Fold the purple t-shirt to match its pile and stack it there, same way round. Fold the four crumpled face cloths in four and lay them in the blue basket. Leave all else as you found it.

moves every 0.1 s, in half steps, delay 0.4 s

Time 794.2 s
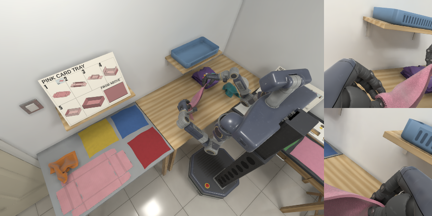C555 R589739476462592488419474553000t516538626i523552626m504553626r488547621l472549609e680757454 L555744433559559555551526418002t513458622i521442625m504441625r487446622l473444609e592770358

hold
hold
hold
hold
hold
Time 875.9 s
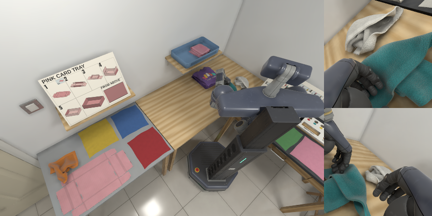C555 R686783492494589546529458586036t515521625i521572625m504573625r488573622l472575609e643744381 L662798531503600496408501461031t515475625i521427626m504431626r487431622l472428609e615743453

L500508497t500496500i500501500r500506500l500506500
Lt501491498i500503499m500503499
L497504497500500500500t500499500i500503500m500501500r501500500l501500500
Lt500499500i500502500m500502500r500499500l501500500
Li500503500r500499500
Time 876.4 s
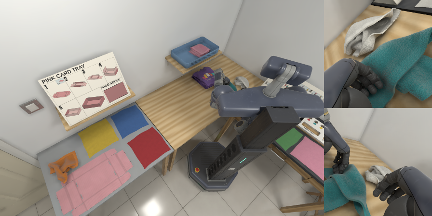C555 R686783492494589546529458586036t515521625i521572625m504573625r488573622l472575609e643744381 L662800532505600496407503464032t515477625i521428625m504430626r487430622l472427609e615742454

L500504497t500499500i500501500r500504500l500504500
Lt500493498i500503499m500502499r500505500
Lt500498500i500504500m500503500r500502500l500502500
Lm500502500
L499502496500500500500t500500501m500504500r500501500l500502500
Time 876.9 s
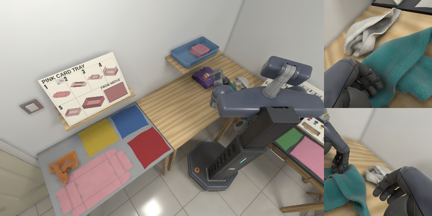C555 R686783492494589546529458586036t515521625i521572625m504573625r488573622l472575609e643744381 L662801532506600496407504464026t515473624i521431625m504433625r488433622l473432609e615742454

Li500504500
L499502496500500500500t500496500i500504500m500504500r500504500l500504500
L499502496501500499500i500504500
Lt500496500i500505500m500504500r500505500l500504500
L500502497500500497500t500497500i500505500
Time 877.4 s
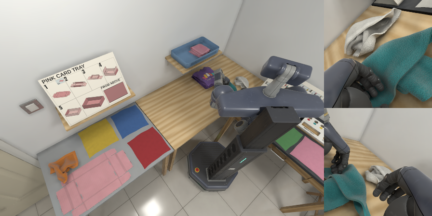C555 R686783492494589546529458586036t515521625i521572625m504573625r488573622l472575609e643744381 L663801532506600497407505464018t515469624i521435625m504438625r488437622l473435609e615742454

Lt500496500i500505500m500505500r500505500l500504500
Lt500496500i500505500m500505500r500505500l500505500
Lt500496500i500506500m500505500r500505500l500505500
Lt500496500i500506500m500505500r500506500l500506500
Lt499496500i500507500m500505500r500506500l500506500
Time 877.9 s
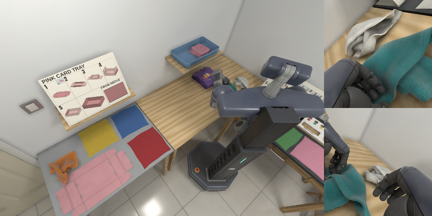C555 R686783492494589546529458586036t515521625i521572625m504573625r488573622l472575609e643744381 L663801532509600497407507464009t515465624i521440626m504442625r488442622l472440609e615743453

Lt499495500i500507499m500506500r500506500l500506500
Lt499494500i500508498m500507499
L499504496500502500500t500492499
Lt500491497i499507498m501504498
Lt501484494i498510497m501506497
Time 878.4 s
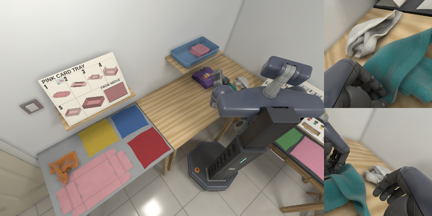C555 R686783492494589546529458586036t515521625i521572625m504573625r488573622l472575609e643744381 L663800532509600497407507464000t515461625i522447626m504448627r487452622l472450610e615743453

Lt502478491i498513495m501508496
hold
hold
hold
L497498497i498509496
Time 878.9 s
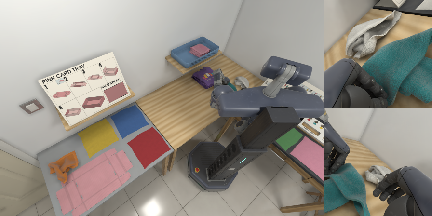C555 R686783492494589546529458586036t515521625i521572625m504573625r488573622l472575609e643744381 L663800532509600497407507465000t515460625i521452625m503449627r488453622l472451609e615742454

L497492497t502484494i499506498m501506497r500499500l500499500
L497488497t501496498i500496500m501498498r500493500l500493500
L499486496501498499500t500499499i500495501l500494500
L494488489504496490500t500509500i501488501m501489499r500489500l499487501
L487490482507496482500t500502499i500493501m501497499r500497500l500497500
L483492477507494479500t501509499i500487499m501490499r500492500l501493499
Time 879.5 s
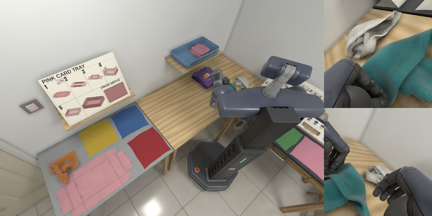C555 R686783492494589546529458586036t515521625i521572625m504573625r488573622l472575609e643744381 L662799532509600497407507464000t515460625i521452625m503449627r488452622l472450609e615743453

L482492479507494476500t500502500i499496499m500499500r500497500l501498499
L482494479507494476500t500509500i500491499m500492500r500492500l501492500
L482496479508494477500t500504500i500496500m500497500l500494500
L483496477507494479500t500507500i500492500m500493500r500492500l500491500
L484494479507494479500t500503500i500497500m500497500r500495500l500496500
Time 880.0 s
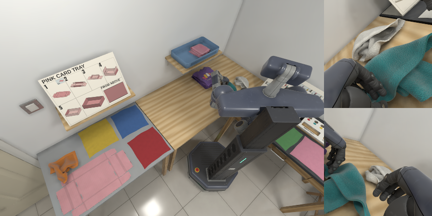C555 R686783492494589546529458586036t515521625i521572625m504573625r488573622l472575609e643744381 L660797529522598503410521461011t515466624i521441625m505439625r487441622l472440609e613752444

L484494479508494477500t500506500i500494500m500495500r500494500l500494500
L483496480507494479500
L490498487504496487500
L497498494
hold
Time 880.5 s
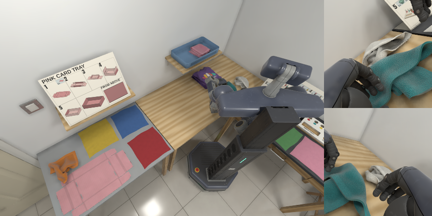C555 R686783492494589546529458586036t515521625i521572625m504573625r488573622l472575609e643744381 L656795523544589513421545459027t515474624i521432625m504432625r487431622l473430609e609760433

hold
hold
hold
L501498499
hold
hold
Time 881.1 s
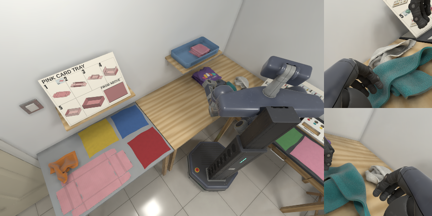C555 R686783492494589546529458586036t515521625i521572625m504573625r488573622l472575609e643744381 L655795522548586515424550458033t515477624i521429625m504429625r487429622l473427609e609761430

hold
R503504506494508503500 L480488492496494499500
R506510514489516506500t500499500i500501500r500501500l500501500 L458478483493490499500m500499500r500499500l500499500
R507512518487518507500 L442472479493486499500
R507512518487518507500m500501500e462464566 L432470475490484499500t500501500
R508512517487518507500i500501500e470466564 L425466470487482499500e489512472
R511512517487518507500t500499500i500501500r500501500l500501500e476466561 L421462469487480499500i500499500m500499500r500499500l500499500
R510512518486518506500e480464562 L418460469487480499500
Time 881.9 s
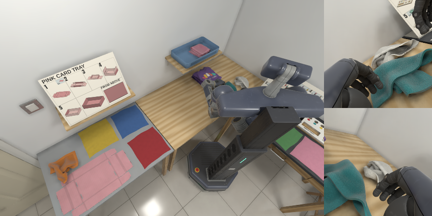C555 R688786495495592539540466585037t515521625i521573625m504573625r487574622l472576609e636738391 L645790519548586515428548449034t515478624i521429625m504429625r487428622l473426609e606764426

R508512517489518506500e484466558 L415460469487480499500t500501500
R507516513494510503500e496488533 L417460470487480499500
R504522504e508516506 L419460470487482499500i500499500
R504524501500500500500e516528493 L425462470487482499500
R506524500e516528493 L431466473489484497500
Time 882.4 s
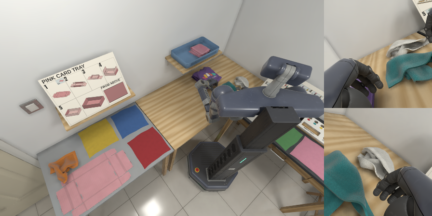C555 R690789500495595529555478581039t515520625i521574625m504574625r487575622l472577609e629729407 L624781511547587514439543433035t515478624i521428625m504428625r487427622l472425609e602767418

R504524501e516526493 L441470477490486499500
R501524501e514524494 L453476482492488500500
R501514501e508514497 L473486490
R501504499e503506500
Re501500501
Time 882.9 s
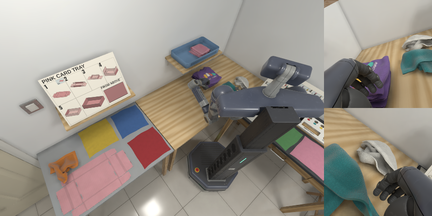C555 R691797501495596528556479580039t515520625i521574625m504574625r487575622l472577609e633734407 L603771504546588512453535419036t515479624i521427625m504428625r487427622l472425609e600767418

hold
Rt500503500i500497500m500497500r500497500l500497500
R501498499499500501500t501506499i500498500m500499500e501502504
R501496499497500503500t500504500i500498500m500497500r500497500l500496500e501504504
R503496497497500503500m500499500r500496500l501496500e504504504
